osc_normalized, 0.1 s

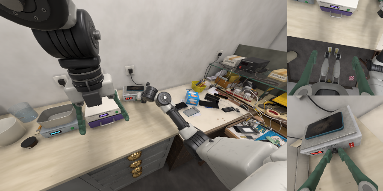R 780 -223 37, 72 5 -69, -21 -93 -29, 22. L 433 10 279, 0 0 -100, 0 -100 0, 124. Head -22 38. Camera 201 -33 549, 73 -29 -61, -37 -93 0

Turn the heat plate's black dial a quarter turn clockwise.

[-0.001, -0.002, -0.001, 0.130, -0.034, 0.001, 0.78, 0.000, 0.000, 0.000, 0.000, 0.000, 0.000, -1.00, 0.000, 0.000]
